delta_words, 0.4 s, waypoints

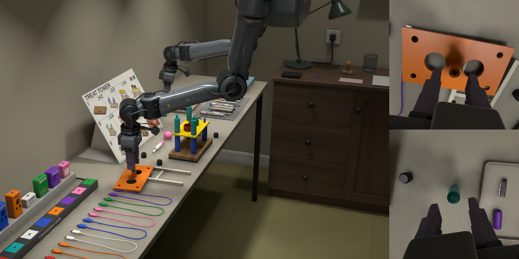R -134 822 2471, -17 99 1, 6 0 100, 40. L -219 852 1784, 2 100 5, 20 -6 98, 36. Base. Camera 926, 0 37 93, 100 0 0

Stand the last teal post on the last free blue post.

R left 3 down 25 tipaway 1 cw 1 L down 6
